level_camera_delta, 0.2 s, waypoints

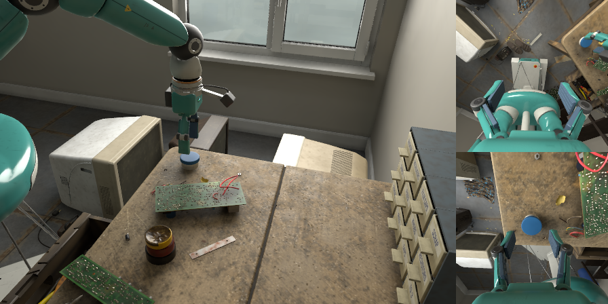R -82 443 743, -1 100 0, -19 0 -98, 63. L -253 222 928, 0 100 0, 49 0 -87, 96. Camera 512, 1 54 84, 100 -2 0

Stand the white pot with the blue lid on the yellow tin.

R500506500501500499500 L500500500
